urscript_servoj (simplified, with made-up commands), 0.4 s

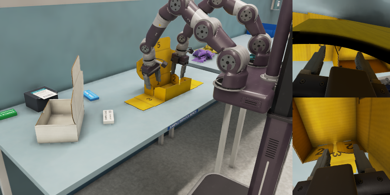R joints -11 32 22 95 -4 26 -72, 473 -112 84, 9 -1 -100, 99 -6 9, 57. L joints -2 51 -7 103 27 37 -27, 491 116 88, -2 -28 -96, -11 -95 28, 73. Torso joints 697. Base. Camera -254 1195 601, 54 -73 -42, -80 -60 3
right: servoj([-0.1977, 0.5528, 0.3873, 1.6642, -0.0697, 0.4487, -1.2521])
right: rq_move(102)
left: servoj([-0.0299, 0.8962, -0.1303, 1.7957, 0.4729, 0.6506, -0.4695])
left: rq_move(57)
set_torso([0.697])
set_base([0.000, 0.000, 0.0000])

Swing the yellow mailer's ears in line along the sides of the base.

right: servoj([-0.1928, 0.5793, 0.3931, 1.6529, -0.0474, 0.4453, -1.2774])
right: rq_move(98)
left: servoj([-0.1733, 0.8421, -0.1116, 1.8705, 0.2876, 0.4686, -0.1873])
left: rq_move(93)
set_torso([0.696])
